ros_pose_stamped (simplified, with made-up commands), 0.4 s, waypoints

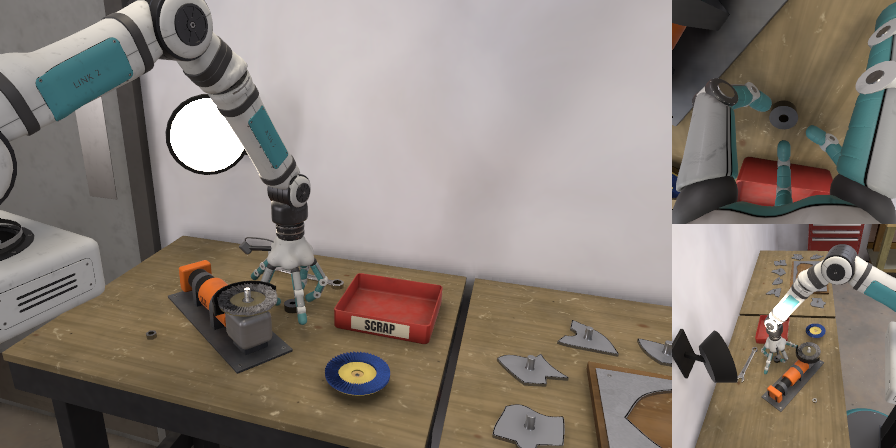R 636 -62 888, 0 0 -100, 89 -45 0, 58, tips 0 -36 138, 113 -37 129, 22 30 139, -22 30 138, -112 -36 129. Base. Camera -221 -683 1480, 80 47 -37, 51 -86 0
pose: {position: {x: 0.6357, y: -0.0620, z: 0.8879}, orientation: {x: -0.851, y: -0.525, z: 0.000, w: 0.002}}
gripper: {position: 0.0576}
thumb: {thumb_x: 0.0000, thumb_y: -0.0363, thumb_z: 0.1381}
index: {index_x: 0.1132, index_y: -0.0367, index_z: 0.1287}
middle: {middle_x: 0.0216, middle_y: 0.0301, middle_z: 0.1388}
ring: {ring_x: -0.0219, ring_y: 0.0300, ring_z: 0.1385}
little: {little_x: -0.1124, little_y: -0.0364, little_z: 0.1295}
base: {forward: 0.0000, left: 0.0000, turn_left: 0.000}

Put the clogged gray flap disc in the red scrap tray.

pose: {position: {x: 0.6331, y: -0.0624, z: 0.9503}, orientation: {x: -0.851, y: -0.526, z: 0.002, w: -0.002}}
gripper: {position: 0.0896}
thumb: {thumb_x: 0.0000, thumb_y: -0.0532, thumb_z: 0.1461}
index: {index_x: 0.1121, index_y: -0.0363, index_z: 0.1291}
middle: {middle_x: 0.0317, middle_y: 0.0441, middle_z: 0.1466}
ring: {ring_x: -0.0321, ring_y: 0.0438, ring_z: 0.1464}
little: {little_x: -0.1125, little_y: -0.0363, little_z: 0.1294}
base: {forward: -0.0004, left: -0.0003, turn_left: 0.000}
